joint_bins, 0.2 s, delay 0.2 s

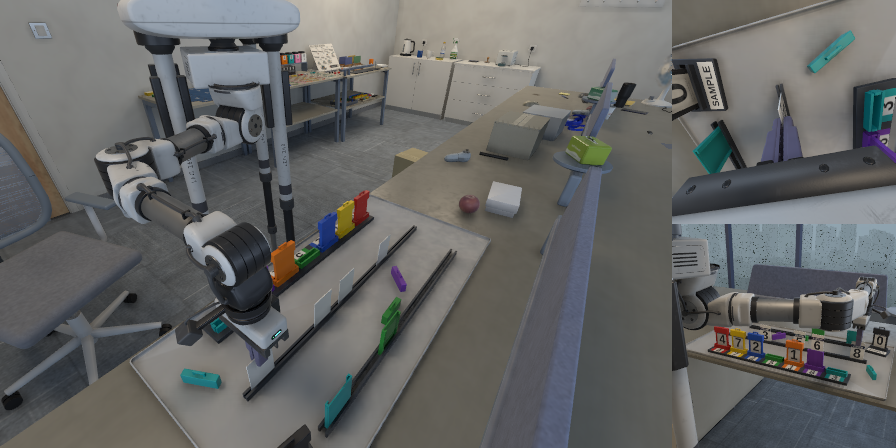R joints 53 91 -90 79 91 -91 -88, 822 -138 89, -1 0 -100, -91 -41 1, 2. Torso joints 576. Base. Camera 1147 -172 567, -73 39 -56, 46 89 2

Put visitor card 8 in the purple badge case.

128 129 129 128 129 126 128 0 128 128 128 128
